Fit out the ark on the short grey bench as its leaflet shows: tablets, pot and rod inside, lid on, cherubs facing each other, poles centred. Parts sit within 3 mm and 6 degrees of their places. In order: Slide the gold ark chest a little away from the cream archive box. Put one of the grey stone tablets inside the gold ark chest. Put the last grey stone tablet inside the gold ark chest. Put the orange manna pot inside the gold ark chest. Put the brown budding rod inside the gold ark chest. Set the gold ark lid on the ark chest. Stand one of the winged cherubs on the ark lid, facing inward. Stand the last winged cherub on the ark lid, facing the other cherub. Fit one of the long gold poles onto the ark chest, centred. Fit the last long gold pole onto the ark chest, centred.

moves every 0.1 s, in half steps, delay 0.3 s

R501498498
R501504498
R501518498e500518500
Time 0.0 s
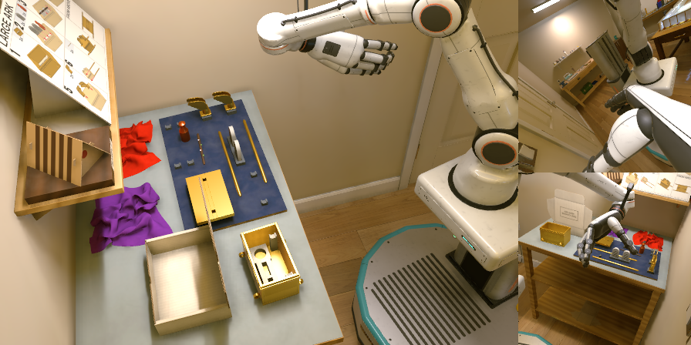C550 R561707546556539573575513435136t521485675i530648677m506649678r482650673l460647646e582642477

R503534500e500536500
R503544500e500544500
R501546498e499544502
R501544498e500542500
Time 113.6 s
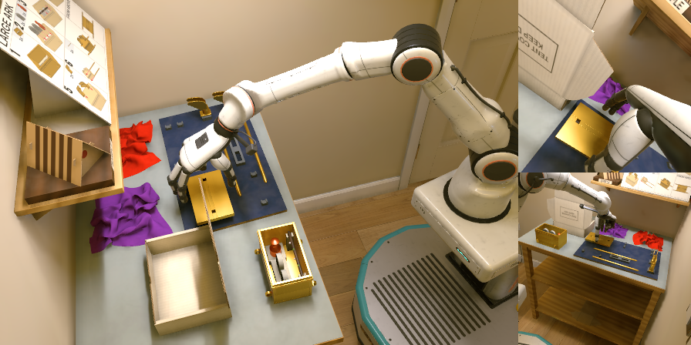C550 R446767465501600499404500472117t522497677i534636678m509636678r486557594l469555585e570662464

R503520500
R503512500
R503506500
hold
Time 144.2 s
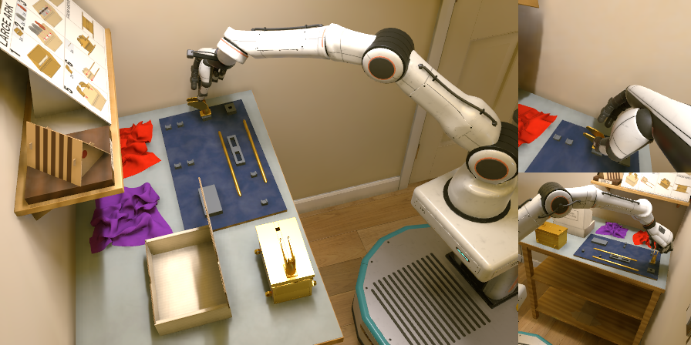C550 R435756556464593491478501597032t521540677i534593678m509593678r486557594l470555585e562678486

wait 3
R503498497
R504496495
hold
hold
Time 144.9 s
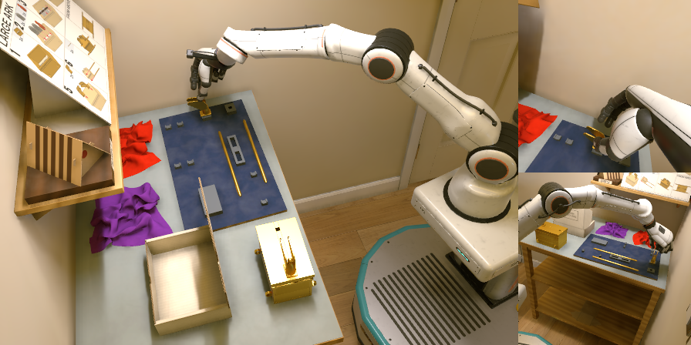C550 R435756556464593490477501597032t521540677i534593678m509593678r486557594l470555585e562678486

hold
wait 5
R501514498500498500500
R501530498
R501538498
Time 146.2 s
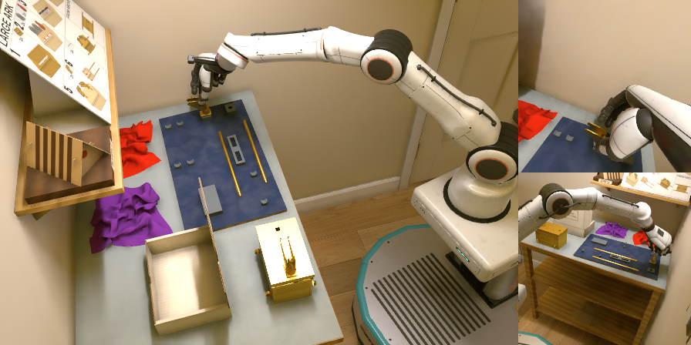C550 R435762556465593490477501597032t521540677i534593678m509593678r486557594l470555585e561680486

hold
hold
hold
Rt500503500i500498500m500498500
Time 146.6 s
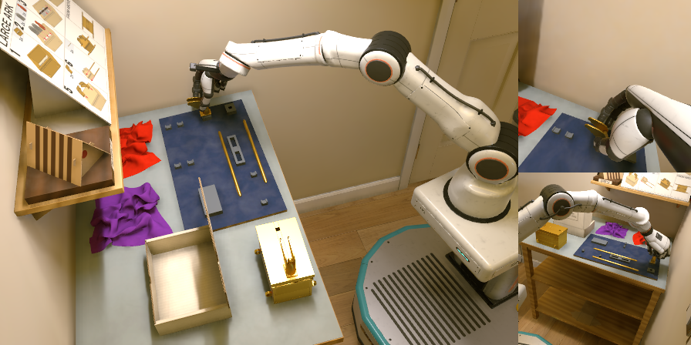C550 R435766556464593491477501597032t521540677i534593678m509593678r486557594l470555585e561680487

Rt500506500i500496500m500496500
Ri500496500m500496500
Rt500505500i500495500m500496500
Rt500505500i500495500m500496500
Rt500505500i500495500m500496500
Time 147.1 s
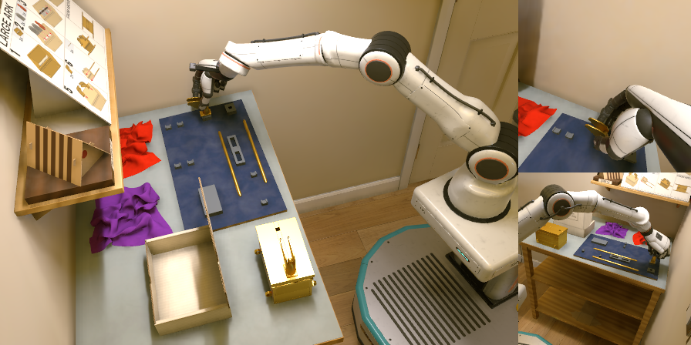C550 R435766556464593491477501597023t521545677i534589678m509590678r486557594l470555585e561680487

Rt500501500i500499500m500501500
Rt501505498i499498499m500499499r500500499l500500499
Rt501509497i499497498m500497498r500500496l500501497
Rt501511496i499495498m500495498l501501496
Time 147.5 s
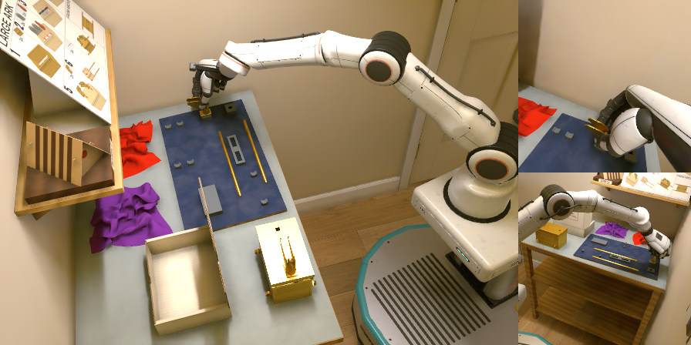C550 R435766556464593491477501597019t521546678i534586679m509587678r486557594l470555585e561680487

Rt501510497r500500496l501501496
Rr500500496l501501496
Rt501509498r500500496
Rr500501496l501501497
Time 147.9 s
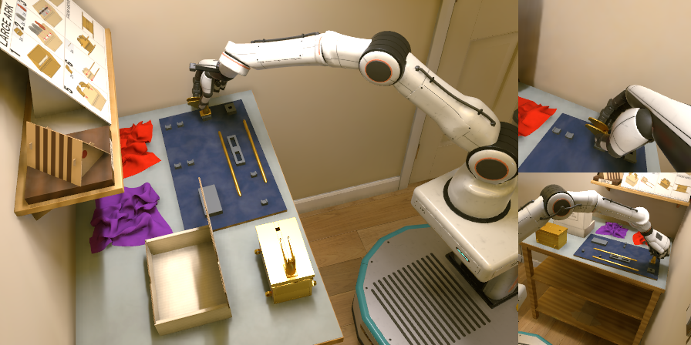C550 R435766556464593491477501597018t521548676i534587678m509588677r486557590l470556581e561680487

Rr500501496l500501497
hold
R503488500r500501496l500501497
R504478498
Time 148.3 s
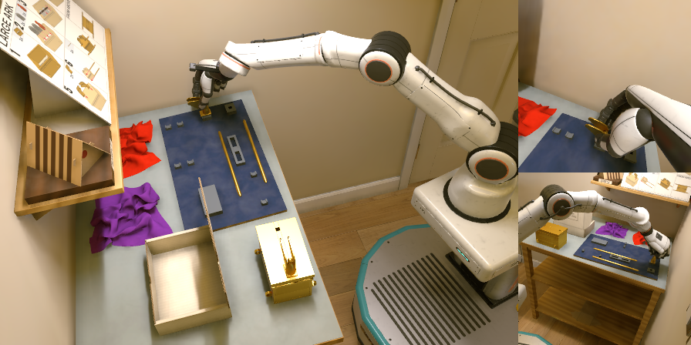C550 R435766556464593491477501597018t521548676i534587678m509587677r486558585l470558577e561680487

R504464495r499501497l500501497
R505454491500498500500
R507434485500494500500r499502498
R513414479500492500500
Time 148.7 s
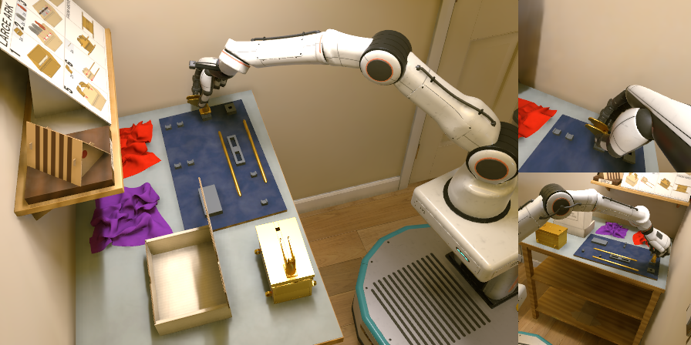C550 R436762556464593491477501597018t521548676i534587678m509587677r486559581l469559573e561679486

R521410460500486500500
R530422441500480500500
R537450421498474499500
R542476409498468499500
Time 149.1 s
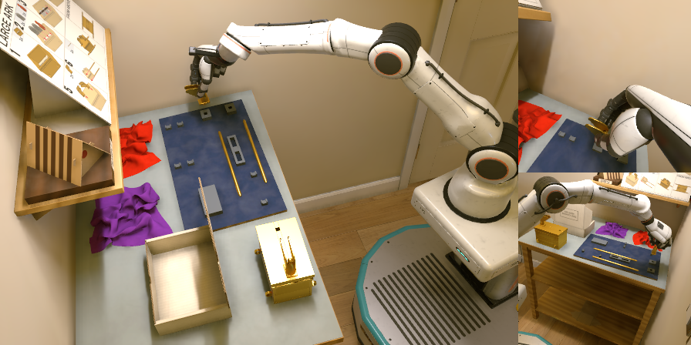C550 R438746550465593489470500595018t521548676i534587678m509587677r485560579l469559572e567670483

R545494402498466499500
R548498402497466500500
R545498402497466500500
R544498403498466499500
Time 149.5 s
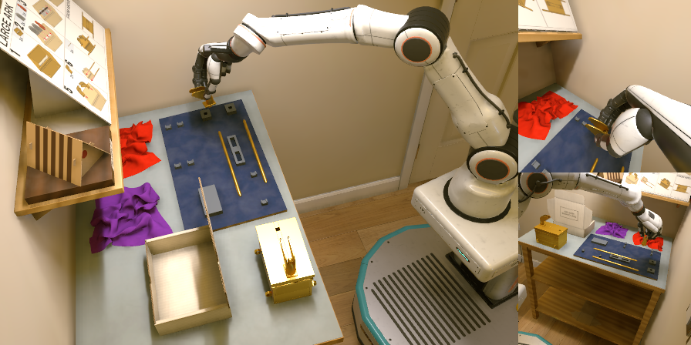C550 R446739531468593482450500587018t521548676i534587678m509587677r485560579l469559572e579657475

R545500402498466499500
R545500402496466499500
R544498400496466499500
R544498400497464497500
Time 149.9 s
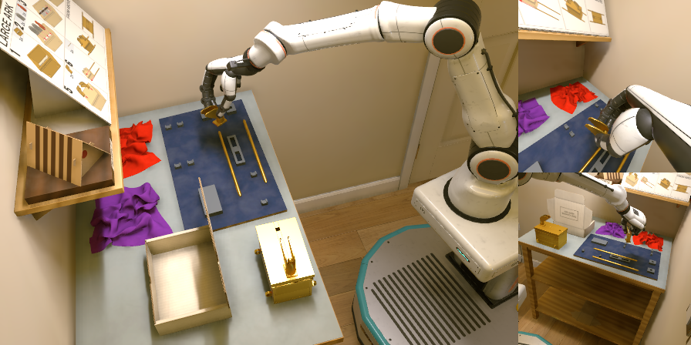C550 R456739510473593475431500572018t521548676i534587678m509587677r485560579l469559572e591649469

R544500400498464499500
R544500400498466499500
R544498400496466499500
R544498400496466499500
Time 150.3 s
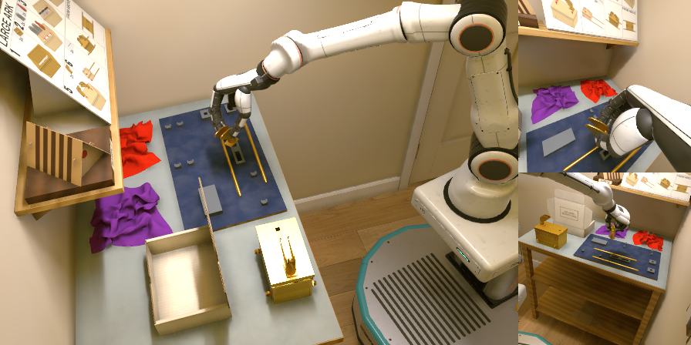C550 R465739488481593469415500552018t521548676i534587678m509587677r485560579l469559572e600645463

R544500400498466499500
R542500399498466499500
R542500399497464497500
R544500400496464499500
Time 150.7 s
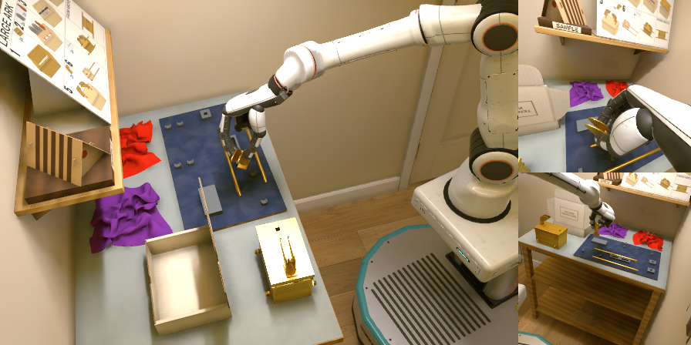C550 R475739467489593465405500530018t521548676i534587678m509587677r485560579l469559572e608642459

R542498399496466499500
R542500399497466497500
R541500401498466499500
R541500406498468499500
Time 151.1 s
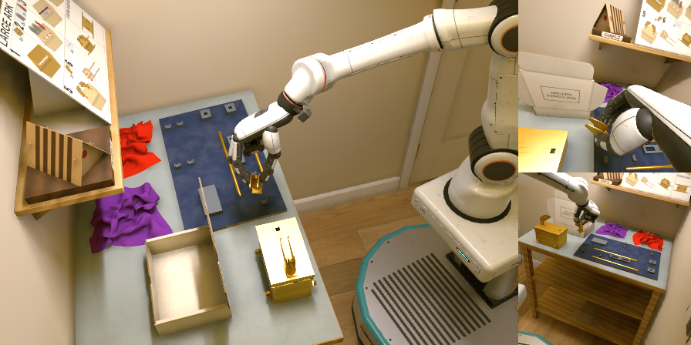C550 R484739445498593463400500505018t521548676i534587678m509587677r485560579l469559572e613641456

R534498424496474499500
R523498446496482499500
R512500471498490499500
R505500488498496499500
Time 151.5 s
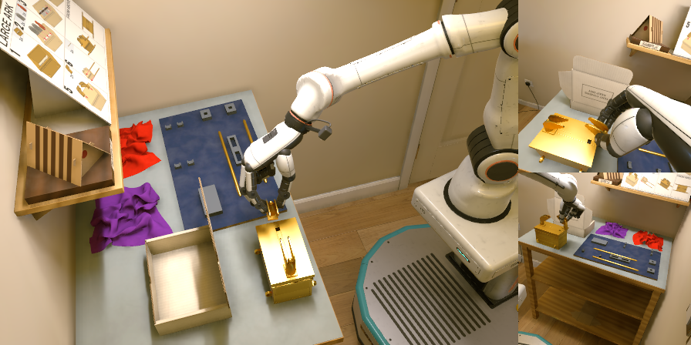C550 R493739426507593463402500483018t521548676i534587678m509587677r485560579l469559572e616641454

hold
R500500503
hold
hold
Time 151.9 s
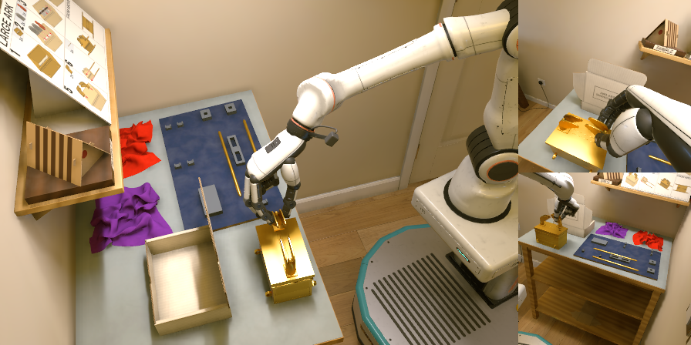C550 R495739421509593463402501478018t521548676i534587678m509587677r485560579l469559572e616641454

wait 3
R503502500
R504508501499502502500
R503510503500504503500
R503510503
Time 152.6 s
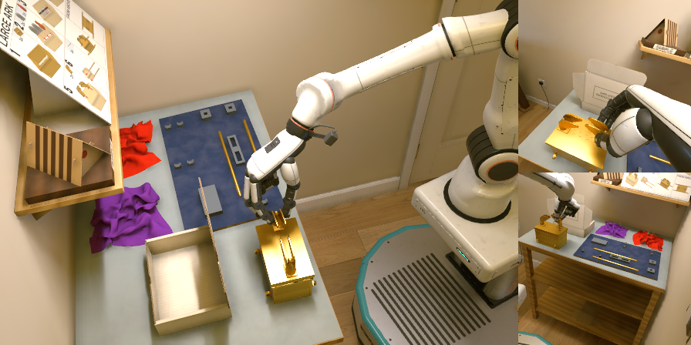C550 R495739422509592463402501478018t521548676i534587678m509587677r485560579l469559572e615641454

R501508498
R500508500
R502506501
R502506501
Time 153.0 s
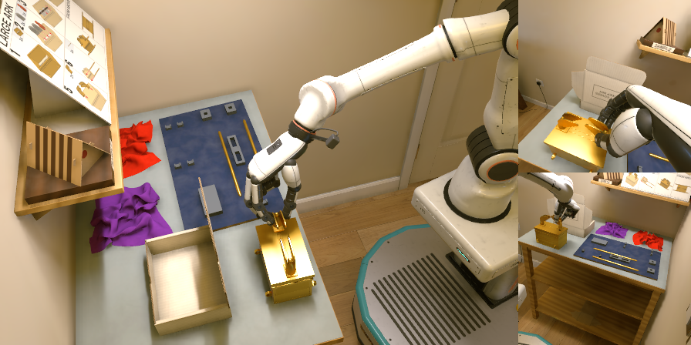C550 R495741422507593463402500480018t521548676i534587678m509587677r485560579l469559572e616641454

R502506501
R502508501
R502506501
hold
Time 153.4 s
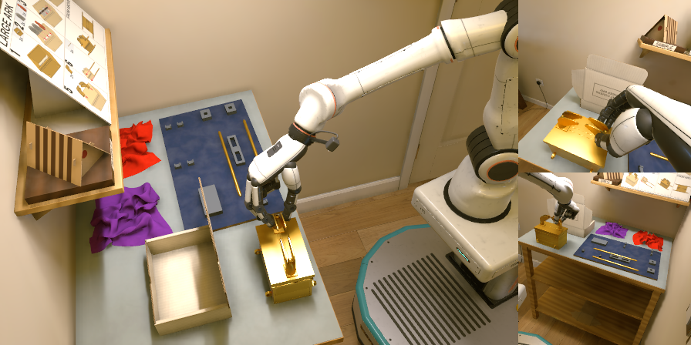C550 R495743422507593463402500480018t521548676i534587678m509587677r485560579l469559572e615641454

hold
hold
hold
hold
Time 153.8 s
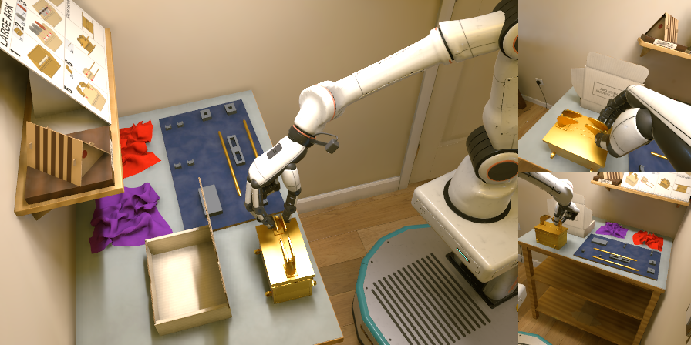C550 R495744422507593463402500480018t521548676i534587678m509587677r485560579l469559572e614641454

R502500501
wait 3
Rt500504499i500498499m500498499
Rt501500500i500499500m500499500
Rt500499500i500501500m500501500
Rt500499500i500502500m500502500
Rt500498500i500503500m500503500
Rt500497500i500503500m500503500
Rt500494500i500504500m500504500r500500504l501498504
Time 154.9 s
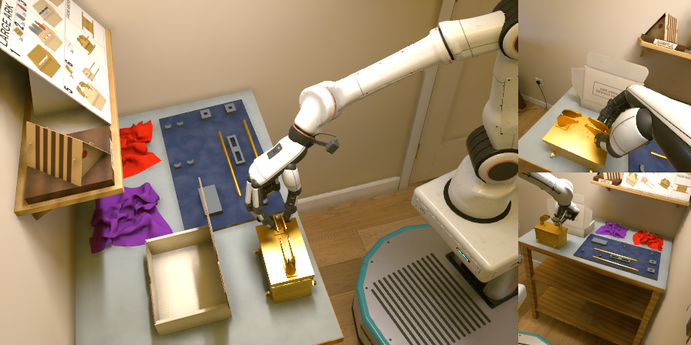C550 R495744422507593463402500480020t521546677i534588678m509588678r485560579l469559572e614641454

Rm500502500r500498505l500498504
Rr500498510l501498508
Rl501498506
Rl501500505
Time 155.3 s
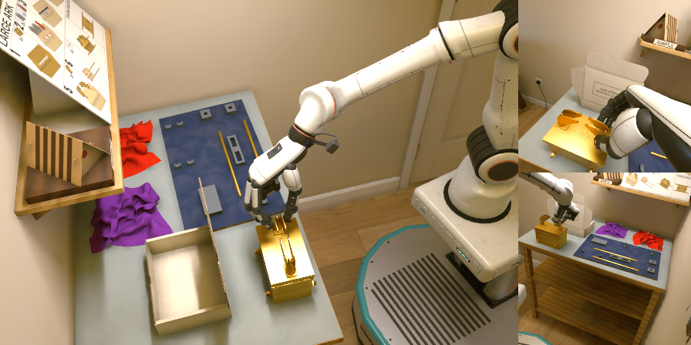C550 R495744422507593463402500480029t521542677i534592678m509592677r486560582l469558574e614641454

Rm500501500r500500503l500500502
Rr500500503l500500503
hold
Rr500499502
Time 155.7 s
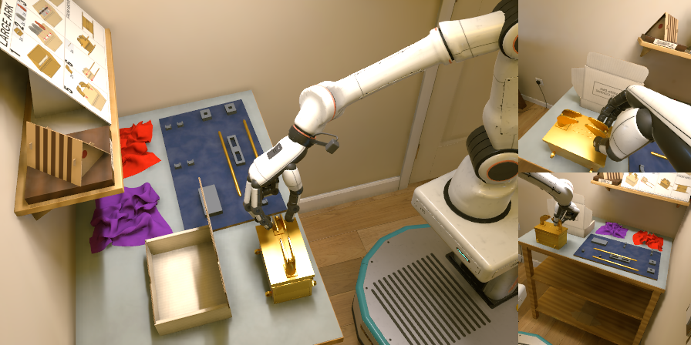C550 R495744422507593463402500480031t521540677i534593678m509593677r486558590l469556582e614641454

Rl501500501
hold
R500490500
R500472500
R502456501
R502446501
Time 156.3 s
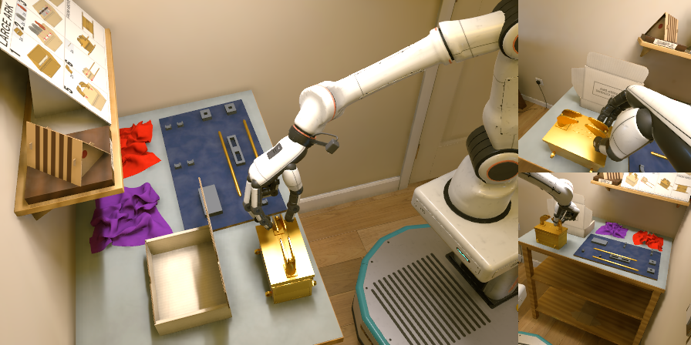C550 R495744422507593463402500480032t521540677i534593678m509594678r486557594l470556585e615641454

R500448500
R500458500
R500472500500500500500
R503488500
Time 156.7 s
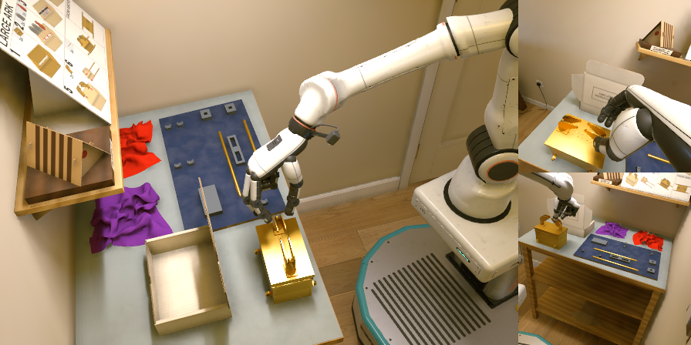C550 R495735422507593463402499480032t521540677i534593678m509594678r486557594l470556585e619640454

hold
hold
hold
Rt500498500i500503501m499499500
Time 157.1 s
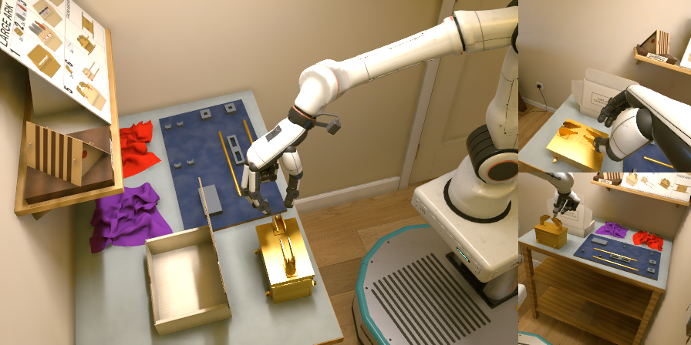C550 R495730422507593463402499480032t521540677i534593678m509594678r486557594l470556585e620640454

Rt500487503i498517504m498490494
Rt499467503i496535504m498474468
Rt500458500i493543499m499471445
Rt500459496i490537495m500481445
Rt501474495m501495463
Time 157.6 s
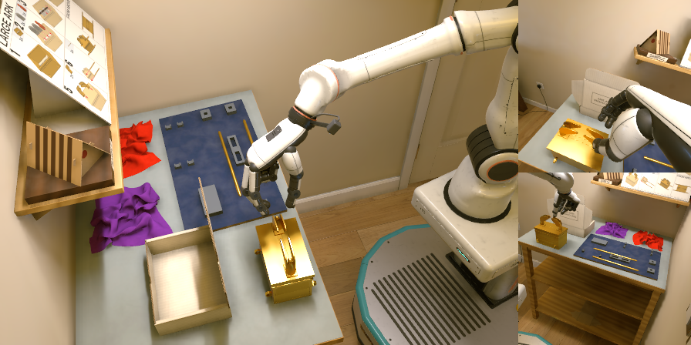C550 R495730422507593463402499480048t521526680i532611682m508580667r486557594l470556585e620640454

Ri495509497m502500483
Ri498502499m501500492
hold
hold
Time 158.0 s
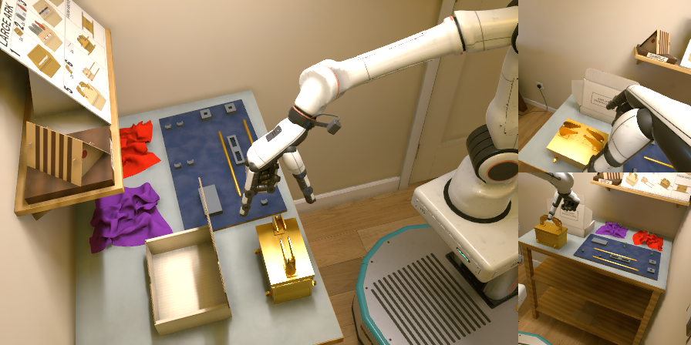C550 R495730422507593463402499480098t521486675i523647677m508562609r486557594l470556585e620640454

hold
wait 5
R492498525503500503500t500509502i500496501
R481498550508500507500t500515502i500491501
R474498567512502510500t500517501i500489500
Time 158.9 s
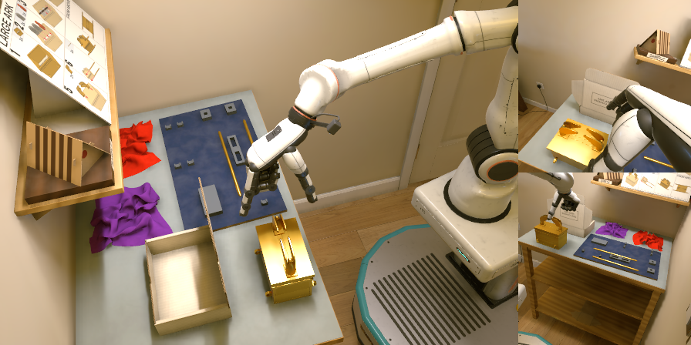C550 R495730422507593463402499480098t521484675i522646677m509562605r486557594l470556585e620640454

R474498573515504516500t500512500i500493499
R477498573517504520500t500511500
R478498568519504521500t500512500i500494499
R478498568520504523500t500513500i500489500
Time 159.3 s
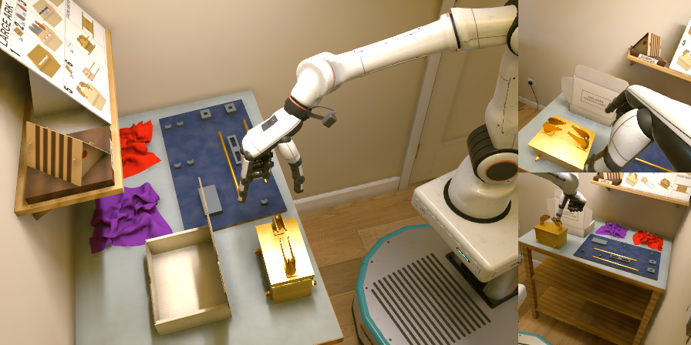C550 R489730435499595470402493481073t522502677i522632679m509562605r486557594l470556585e619640455

R478500568519504524500t500511500i500489500
R475500571519504521500t500509497i500488500
R473500574515502516500t500509491i500489495
R471500576512500510500t500509485i499489489
